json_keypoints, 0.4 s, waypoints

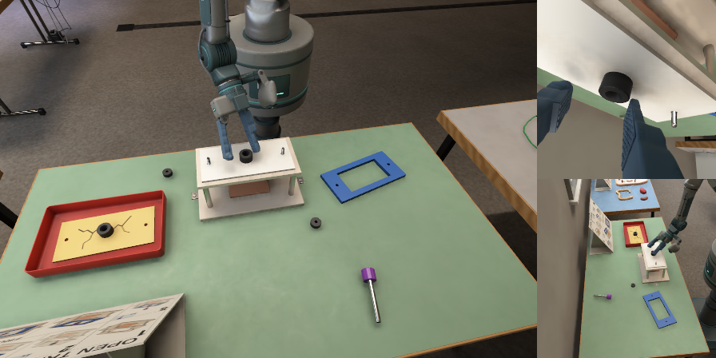R 526 -71 165, 61 31 -72, -47 88 -1, 62. Base. Camera 1069 -74 695, -64 5 -77, 7 100 1
{"arm": {"points": [452.3, -108.4, 251.7, 545.0, -106.9, 165.3, 506.9, -34.6, 164.3]}, "base": [0.0, 0.0, 0.000]}

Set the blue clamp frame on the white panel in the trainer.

{"arm": {"points": [448.4, -39.1, 285.9, 541.0, -38.4, 199.3, 503.1, 34.0, 198.0]}, "base": [0.2, 0.4, 0.000]}
